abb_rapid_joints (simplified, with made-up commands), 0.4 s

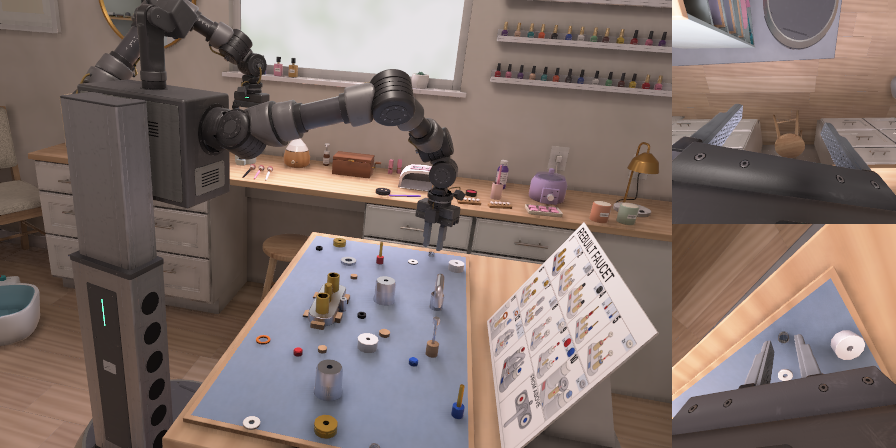R joints -29 115 -13 86 -47 25 -69, 358 -703 46, 0 1 -100, -20 -98 -1, 30. L joints 147 -10 -132 99 -28 48 -156, 457 -21 259, 0 0 -100, 0 100 0, 110. Torso joints 746. Base. Camera -998 -1032 619, 84 39 -36, 44 -89 6
T_ROB_R: MoveAbsJ [-29.1,115.1,-13.1,85.6,-46.8,25.2,-69.2], v10, fine, tool0;
T_ROB_R: g_MoveTo 30.2;
T_ROB_L: MoveAbsJ [146.6,-9.8,-132.4,98.6,-27.6,48.0,-155.6], v10, fine, tool0;
T_ROB_L: g_MoveTo 110.0;
Set_torso [746.0];
Set_base [0.0,0.0,0.0];

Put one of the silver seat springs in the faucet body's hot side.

T_ROB_R: MoveAbsJ [-30.8,114.4,-12.2,85.4,-45.9,24.4,-68.9], v30, fine, tool0;
T_ROB_L: MoveAbsJ [146.6,-9.9,-132.5,98.4,-27.6,48.1,-155.6], v10, fine, tool0;
